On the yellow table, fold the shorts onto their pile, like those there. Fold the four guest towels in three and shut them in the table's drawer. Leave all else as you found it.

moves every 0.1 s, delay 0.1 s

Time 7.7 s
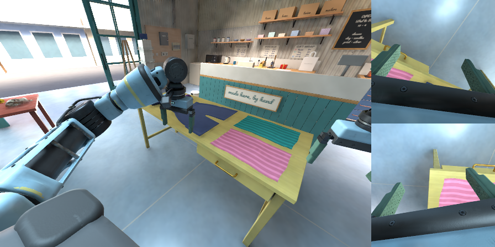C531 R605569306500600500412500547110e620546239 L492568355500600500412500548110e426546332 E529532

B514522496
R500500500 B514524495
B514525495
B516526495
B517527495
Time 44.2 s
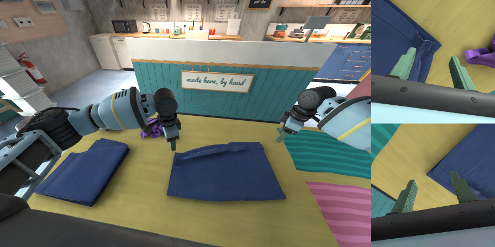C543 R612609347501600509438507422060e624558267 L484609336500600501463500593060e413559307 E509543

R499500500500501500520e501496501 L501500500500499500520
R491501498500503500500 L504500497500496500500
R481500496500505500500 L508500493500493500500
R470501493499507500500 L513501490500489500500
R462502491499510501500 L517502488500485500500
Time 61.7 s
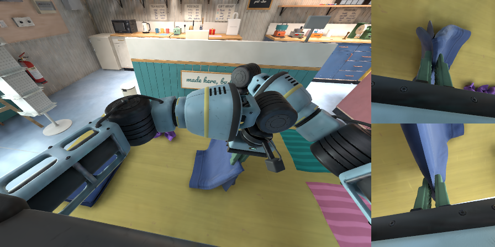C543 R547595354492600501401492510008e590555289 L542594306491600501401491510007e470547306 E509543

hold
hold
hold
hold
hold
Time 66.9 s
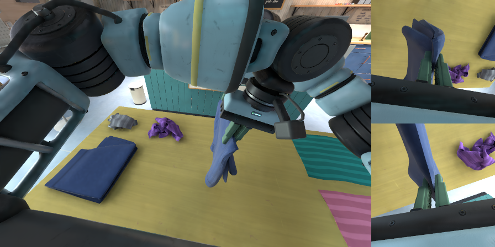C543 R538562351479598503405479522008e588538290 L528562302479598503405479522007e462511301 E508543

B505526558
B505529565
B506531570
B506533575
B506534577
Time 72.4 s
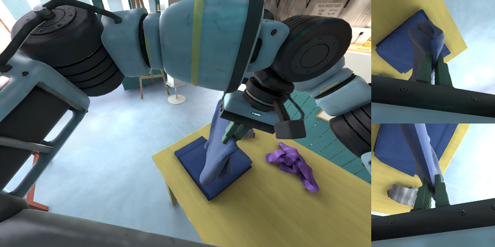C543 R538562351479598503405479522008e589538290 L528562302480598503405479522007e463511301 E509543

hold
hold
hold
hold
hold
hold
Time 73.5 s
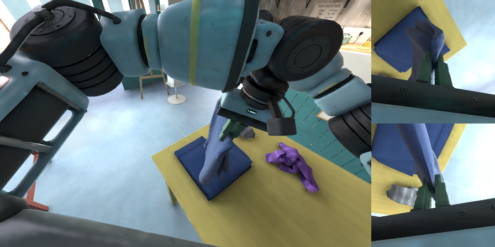C543 R538562354478597505407477527008e588538291 L525562307477597506407477527007e461510302 E509543

R495500515503508504500 L483500524503508503500e488492500
R496500515503508504500 L484500524503509504500e489498502
R496500515503508503500 L485500523502509504500e491501503
R495502516502509503500 L484501524502508504500e489501503
R495500516502509504500 L483500524503508504500
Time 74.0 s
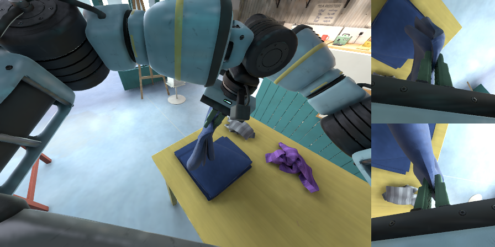C543 R535563362473595514414470541008e584539292 L516563320472595514414469540007e455509303 E509543

R495499515503508504500 L484500523503508504500
R496501515503508504500 L485501523502509504500
R496500515503509504500 L485500524502509503500
R496500515503509503500 L484500524503508503500
R496500515503508503500 L484500524503508504500
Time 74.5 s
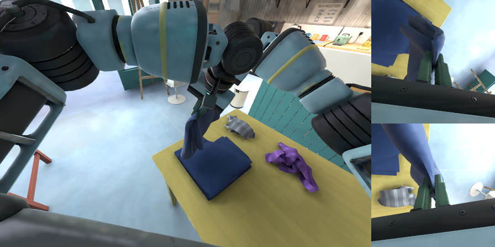C543 R533564371469592523424462552008e581539293 L507564333469592523424462552007e449510305 E509543

R496499515502508504500 L484500524503509504500
R496500515502508504500 L485500523503509504500
R496500516503509503500 L485500523503508503500e489498500
R495500515503509503500 L485500523502508503500
R496499515503509504500 L484499524502509504500
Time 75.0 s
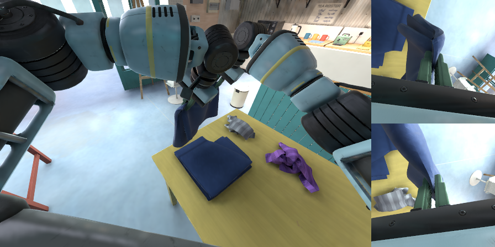C543 R531564379468589532436455562008e575539294 L498564346468589532436455562007e443510305 E509543

R496498515503508504500 L485499524503509504500
R496500515503508504500 L485501523503509504500
R496500515503508504500 L485501522502508503500
R497500512502507503500 L488500519502507503500
R499500509501505502500 L491499514502505502500
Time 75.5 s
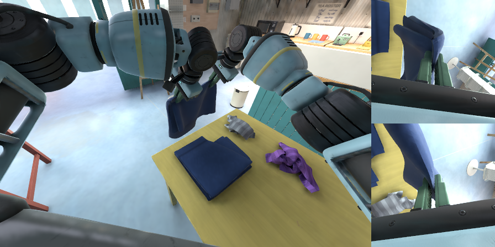C543 R529564387467585541449448569008e570538294 L490564358467586540449448569007e437512306 E509543

R499500504501503501500 L496499506
hold
R501500500
hold
L500500500
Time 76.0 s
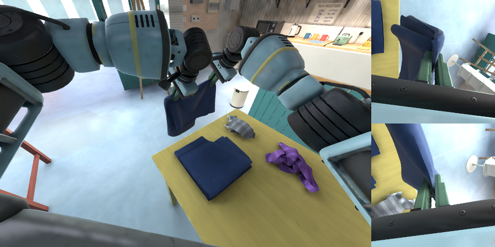C543 R528564388468585542451447569008e569538294 L488564360468585542451447569007e436512306 E509543

hold
hold
hold
hold
R502502498 L502502497
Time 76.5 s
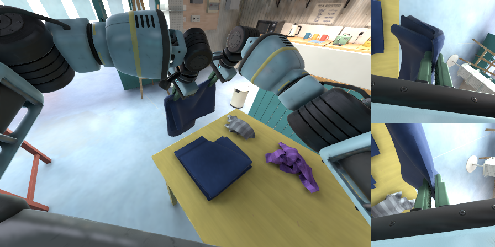C543 R528564388468585542451447569008e569538294 L488564360468585542451447569007e436512306 E509543

R504506495 L504506495
R506510492 L506510492
R508512489 L508512489e506500500
R508513488e526513496 L509513488
R508513488 L509512488
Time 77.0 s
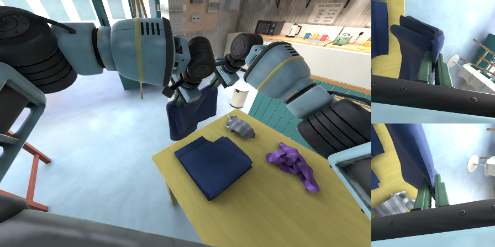C543 R532569383468585542451447570008e580544293 L492569355468585542451447569007e438512306 E509543

R508511489 L508511489501501500500
R509516489 L507515489
R508513490 L508513489
R508512489 L509513488
R508513488500500501500 L508513489
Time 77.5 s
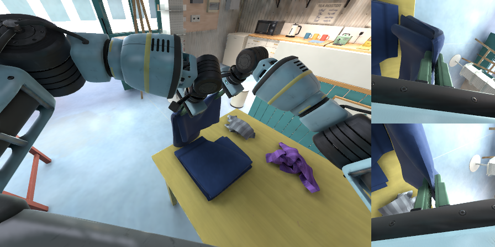C543 R536576378468585543451447569008e590551290 L497576349468585543451447569007e441515307 E509543

R509513488 L508513489500500501500
R508513489 L508513489
R508513489 L508513489
R508513489 L508513489
R509513489 L508513488
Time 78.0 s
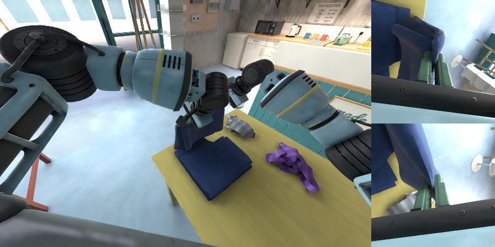C543 R541584371468584543452446569008e599557285 L501584343467584543452446569007e446519308 E509543

R508513489 L508513488
R508513489 L508513489
R508513489 L508514489501500500500
R508513490 L508513489
R509514489500500501500e513506489 L508513489e511504499
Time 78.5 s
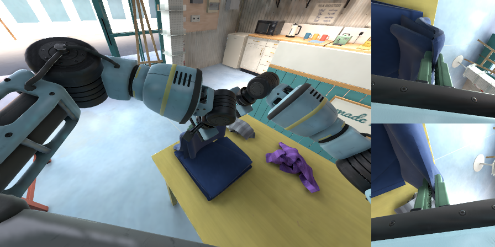C543 R545591365467584543452446569008e606563280 L506591337467584543452446569007e451523308 E509543

R509514489 L509513489
R508513489 L509513489
R508514489 L508514489
R506510492 L506511491
R504507494 L504507493
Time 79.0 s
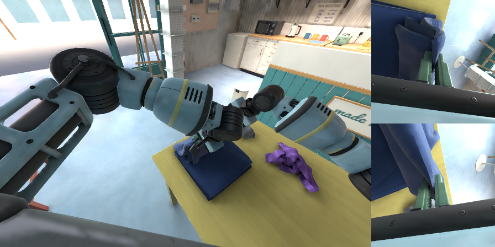C543 R550599360467584543452446569008e612567275 L510599332467584543452446569007e456527309 E509543

R502504497
R501501499
L500500500
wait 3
Le499503501
Le496514504
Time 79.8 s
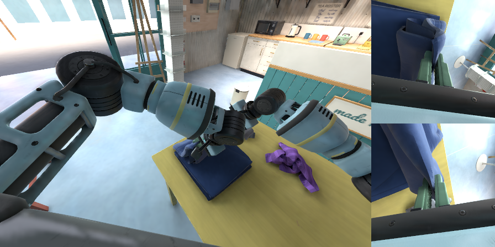C543 R550600359467584543452446569008e613567274 L511600331467584543452446569007e457528309 E509543

Le493524506
L500499501e494525505
L500499501e496522503
R502502498 L502502498
R504506495 L504506495
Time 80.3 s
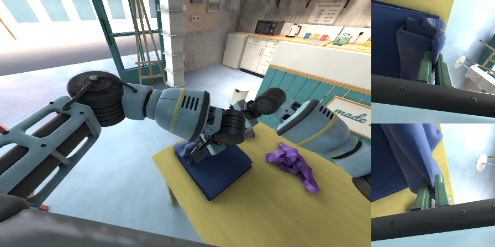C543 R550599359467584543452446569008e613567274 L511600331467584543452446569007e454539311 E509543

R506510492 L506509492e509496498
R507511490 L507511490e512496497
R508512489 L508511489
R508512489 L508512488
R509513489 L508512489
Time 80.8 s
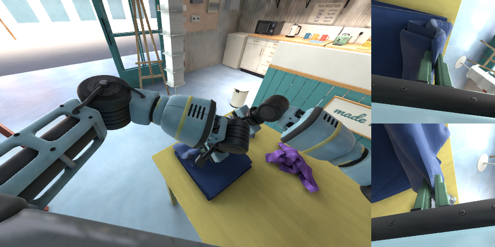C542 R554605354467584543452446569008e617571269 L514606326467584543452446569007e459540310 E509543

R508512489501500500500 L508511489
R509512489 L508512488
R508512488 L508512488
R508512489 L508512489
R508512489 L508512489
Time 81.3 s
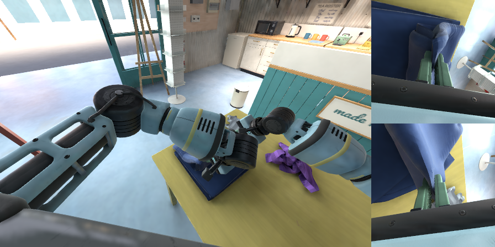C543 R559612348467584543452445569008e623573262 L519612320467584543452446569007e465545308 E509543

R509512489 L508512489
R509512489 L509512488
R508512488e509500488 L509511488
R509512488 L508511489
R509512488 L508511488
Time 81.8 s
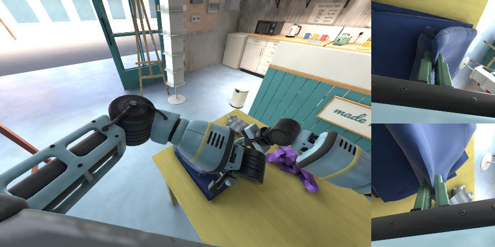C543 R564619342467584544452445569008e627574255 L524619314467584543452445569007e471550305 E509543

R508511488 L509511488
R509511488 L509511488
R509511489 L509511488
R509511489 L509511488e512505493
R509511488 L508511488
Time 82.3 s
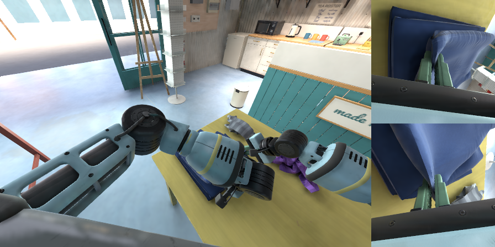C543 R569625336467584543452445569008e631575248 L529625308467584543452445569007e478554302 E509543

R508509490 L507509490
R505507493 L506506493e505511496
R503504496 L503503497
hold
hold
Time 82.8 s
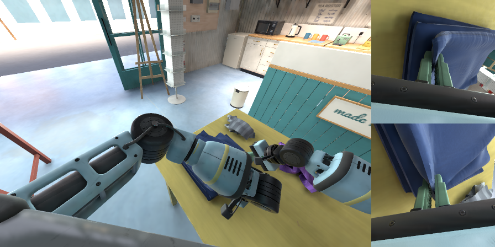C543 R572628331467584544452445568008e633575244 L531628304467584543452445569007e480557300 E509543

R500500500 L500500499
hold
hold
hold
R501500500
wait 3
R500499499500500500527 L501500500500500500528
L501499499
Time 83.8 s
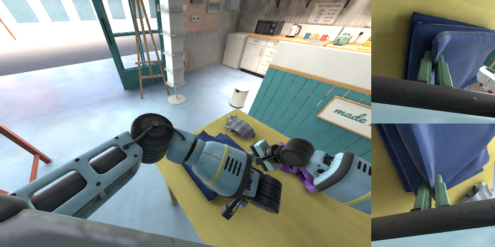C543 R572628331467584543452446569018e633575244 L531628304467584544452445569009e480557300 E509543

R500499499
R500499499 L501499499
R500498499 L501499499
L501498499e498506500
hold
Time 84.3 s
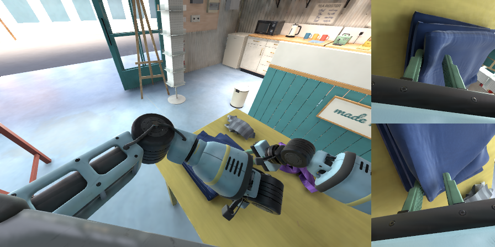C543 R572628331467584543452445569035e633575244 L532628303467584544452445569035e480558300 E509543

hold
L500500500500499500500
hold
R500499499 L500499500
R500493498499500500500 L502494498499500499500
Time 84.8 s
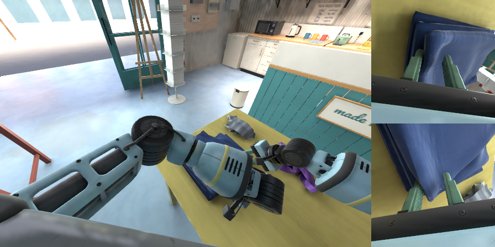C543 R572628331467584543452445569035e633575244 L532628303466584543452445568035e480559300 E509543

R502486496498500499500 L504487496497500498500
R504479494496500497500 L505479493496500497500
R506474493495500496515 L505474493496500496515
R508473492496498496500 L502473495495498496500
R510476491496496496500e505483500 L499475496495496496500e491481507
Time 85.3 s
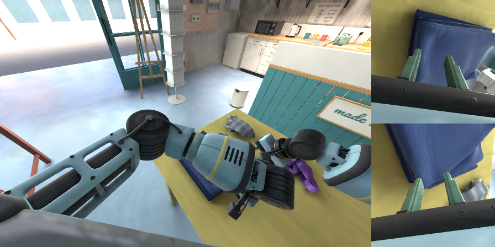C543 R574616328471588538449452571050e635569244 L534616300471589537448454571050e478554302 E509543

R512478491496494495500 L496476498495495495500e489474508
R514479491496494495500 L494476500496494494500e486473508
R515480491497494495500 L491477501495493494500e484476508
R516479491497493495500 L489478502495493495500e480481509
R518481490497493495500 L486479504495493495500
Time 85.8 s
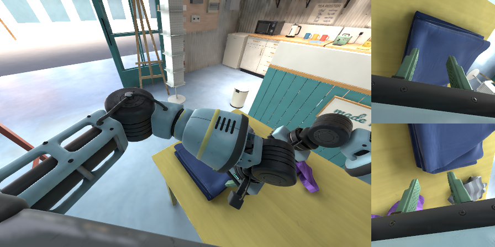C542 R582604322476593529436462567050e638561243 L530603300478594526435466568050e469541306 E509543

R520480491497494494500 L484478507495493494500
R522481490497494494500 L481478509496493494500
R523483489496493495500 L479480510496493495500
R526484489496493495500 L476481512495493495500
R527485489497493494500 L473482514495494494500
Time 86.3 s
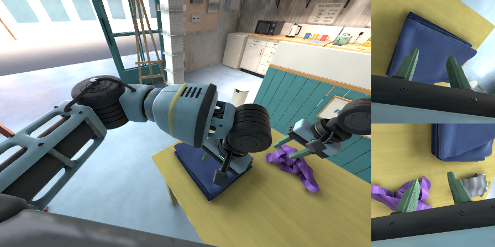C543 R594594317482596520425473560050e641556239 L519591304486598515423480561050e452538311 E509543

R528487488497494494500 L470483515495494494500
R528488489497494495500 L469483516496493495500
R524491491497495496500 L474487515497494496500e465497500
R518495494498496497500 L481492511497496497500e475495498
R511498497 L489496506e486499499
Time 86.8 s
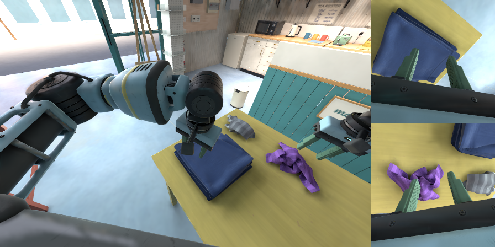C543 R608588311488598514417483553050e643552234 L505584312495600507416492554050e432537312 E509543

Le496500500
L500501500
hold
hold
hold
R499500500
